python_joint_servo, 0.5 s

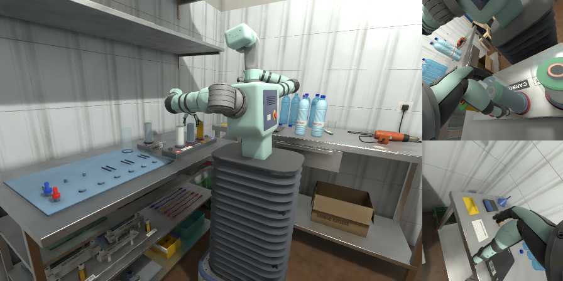R joints 110 139 -80 136 -140 119 -145, 270 -507 313, 0 0 -100, 50 -87 0, 81, tips 13 -10 103, 18 89 104, 3 90 105. L joints 89 9 -56 52 152 -125 -47, 446 -89 150, 0 1 -100, 90 44 0, 64, tips 13 -1 104, 21 -78 105, 5 -78 105. Torso joints 254. Base. Camera -303 924 393, 49 -83 -26, -86 -51 3
right.servo_j([1.913, 2.424, -1.401, 2.367, -2.444, 2.069, -2.528])
right.gripper.move(0.081)
right.move_thumb(0.013, -0.010, 0.103)
right.move_index(0.018, 0.089, 0.104)
right.move_middle(0.003, 0.090, 0.105)
left.servo_j([1.547, 0.154, -0.983, 0.906, 2.651, -2.183, -0.822])
left.gripper.move(0.064)
left.move_thumb(0.013, -0.001, 0.104)
left.move_index(0.021, -0.078, 0.105)
left.move_middle(0.005, -0.078, 0.105)
torso.move(0.254)
base.move(0.000, 0.000, 0.000)

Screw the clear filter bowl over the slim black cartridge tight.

right.servo_j([1.914, 2.426, -1.404, 2.364, -2.444, 2.066, -2.530])
left.servo_j([1.378, 0.456, -0.994, 1.548, 1.948, -1.394, 0.013])
left.gripper.move(0.066)
left.move_thumb(0.013, 0.001, 0.104)
left.move_index(0.020, -0.079, 0.105)
left.move_middle(0.005, -0.079, 0.105)
